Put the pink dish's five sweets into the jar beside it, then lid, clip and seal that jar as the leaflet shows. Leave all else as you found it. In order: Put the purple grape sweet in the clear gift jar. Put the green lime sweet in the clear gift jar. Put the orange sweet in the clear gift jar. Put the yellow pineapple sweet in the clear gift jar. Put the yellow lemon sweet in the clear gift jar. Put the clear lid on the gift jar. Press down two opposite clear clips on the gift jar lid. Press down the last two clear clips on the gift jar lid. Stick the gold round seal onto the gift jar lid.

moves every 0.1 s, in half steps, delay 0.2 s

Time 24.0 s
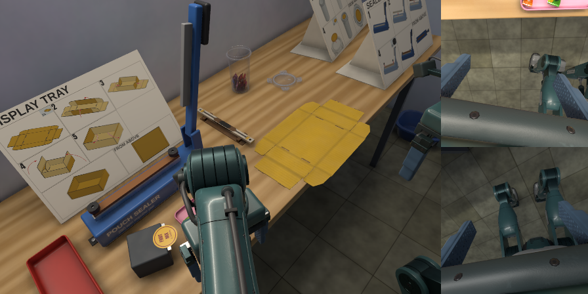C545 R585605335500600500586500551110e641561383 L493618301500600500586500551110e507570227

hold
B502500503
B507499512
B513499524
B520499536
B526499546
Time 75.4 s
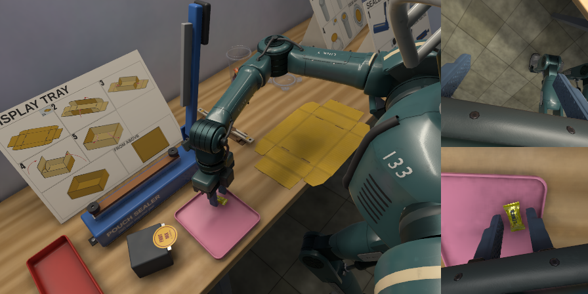C545 R485655355500600500551500586032e526592418 L472618243500600500529500596110e532570198

hold
R500500500500500500478
hold
hold
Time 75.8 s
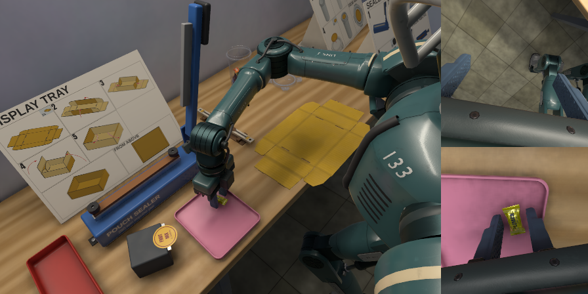C545 R485656355500600500551500586031e526593417 L472618243500600500529500596110e532570198

hold
hold
hold
R500496500
R502474501500502500500
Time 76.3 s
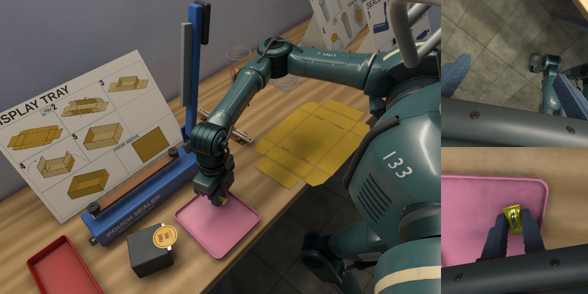C545 R485656355500600500551500586020e526593417 L472618243500600500529500596110e532570198

R505448505
R517428518500506500500
R531418531500510500500
R543422547500512500500
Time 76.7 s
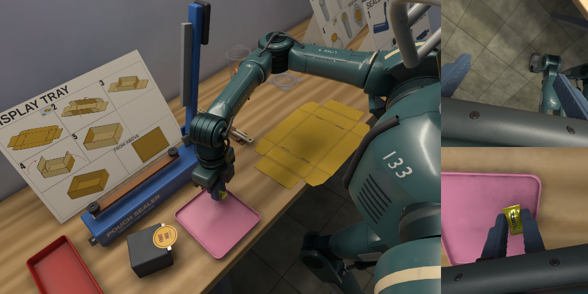C545 R487646356500600500553500585020e528588420 L472618243500600500529500596110e532570198

R552430555499514498500
R560448563499514498500
R566462570499514498500e570480562
R571470572499514498500e578484560
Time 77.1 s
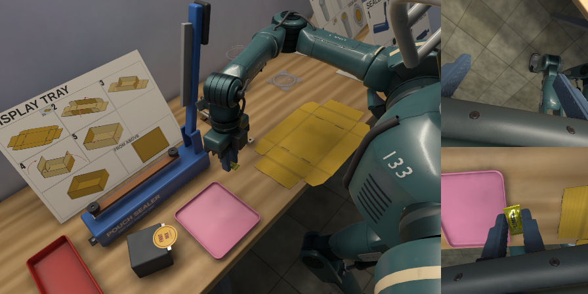C545 R498631368499600500561501579020e538581432 L472618243500600500529500596110e532570198

R571472574499512498500e586490558
R569474575501512498500
R568474577501514498500
R559474582499514498500
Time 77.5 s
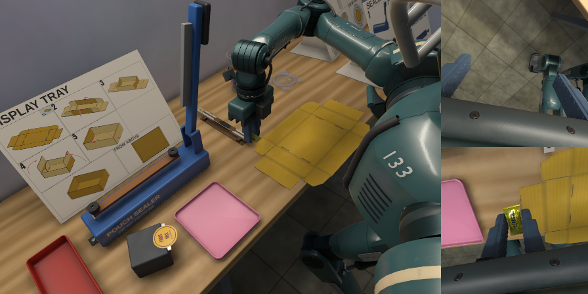C545 R513625384500600500568501573020e557579445 L472618243500600500529500596110e532570198

R548474589500514500500
R531476595500514500500
R516478599501514498500
R498480604501516498500
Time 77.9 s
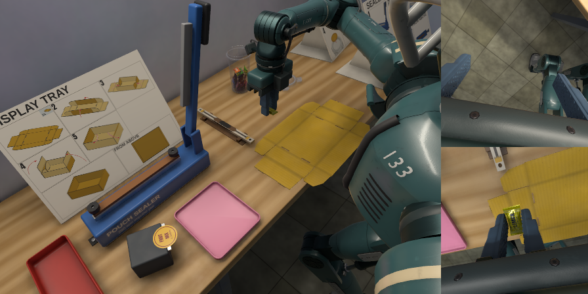C545 R523619403499600499576501565020e577581453 L472618243500600500529500596110e532570198

R486484603502514499500
R477486603502514499500
R473486602500514500500e508496500
R471486601501512502500e504490499
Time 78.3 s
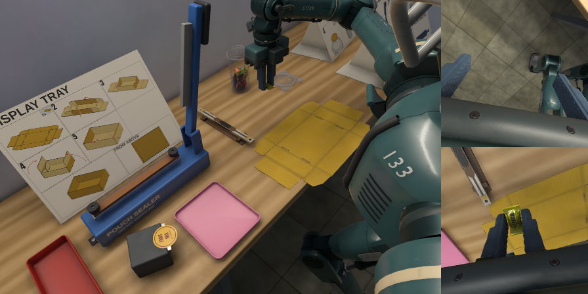C545 R520615425500600499582500557020e586583454 L472618243500600500529500596110e532570198

R471486603502512501500e491492498
R471488601502514499500
R469490603502514499500
R469496601502512501500
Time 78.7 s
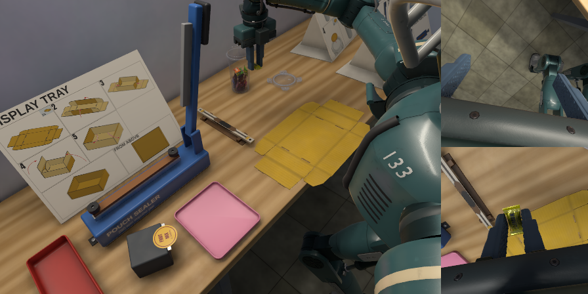C545 R514612447500600499588500548020e585581454 L472618243500600500529500596110e532570198

R471500601502512501500
R471504601504514499500
R472506598504512499500
R477506578502510501500
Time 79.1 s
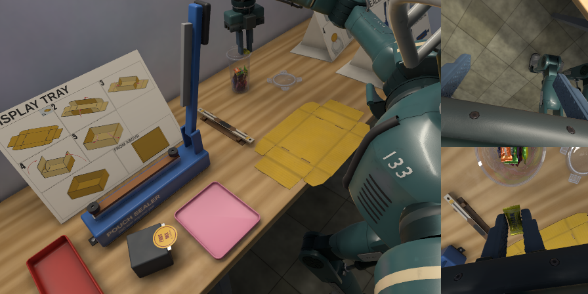C545 R507611469500600499592500539020e577580452 L472618243500600500529500596110e532570198

R482506556502508501500
R489504530
hold
R498500501
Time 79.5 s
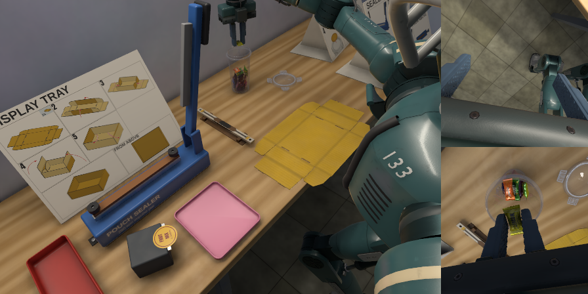C545 R504612481500600499594500534020e569579450 L472618243500600500529500596110e532570198

hold
R500504500
R500518500
R500534500
